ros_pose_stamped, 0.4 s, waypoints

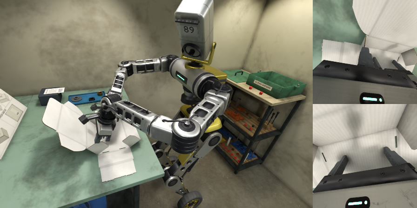R 506 -18 17, 27 0 -96, 0 -100 0, 107. L 552 116 96, 34 -14 -93, -1 -99 15, 0. Base. Camera 530 660 599, -35 -78 -52, -93 37 7
right_pose: {position: {x: 0.5062, y: -0.0183, z: 0.0168}, orientation: {x: 0.991, y: -0.002, z: 0.136, w: 0.001}}
right_gripper: {position: 0.1069}
left_pose: {position: {x: 0.5518, y: 0.1164, z: 0.0956}, orientation: {x: 0.982, y: 0.010, z: 0.172, w: 0.074}}
left_gripper: {position: 0.0000}
base: {forward: 0.0000, left: 0.0000, turn_left: 0.000}

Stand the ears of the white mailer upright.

right_pose: {position: {x: 0.5070, y: -0.0194, z: 0.0003}, orientation: {x: 0.991, y: 0.000, z: 0.132, w: 0.016}}
right_gripper: {position: 0.1084}
left_pose: {position: {x: 0.5267, y: 0.1161, z: 0.0721}, orientation: {x: 0.984, y: 0.010, z: 0.165, w: 0.071}}
